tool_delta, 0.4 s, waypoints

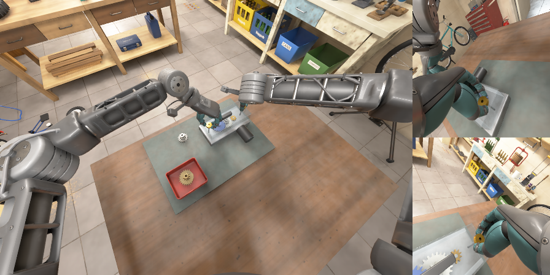R 161 488 392, -1 100 0, 44 1 90, 16, tips 16 31 124, 24 63 125, 6 61 124, -10 43 56. L 10 486 299, 0 100 0, -100 0 6, 16, tips 15 -32 124, 24 -63 125, 6 -62 124, -10 -43 56. Base. Head -8 64. Camera 597, 0 90 44, 100 0 0

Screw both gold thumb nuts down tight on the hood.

R501502500499499591485t501504499i500497500m500499500r500500500 L499499500500500591486t501494498i499504499m500504499r500500500 B500500500 E497499
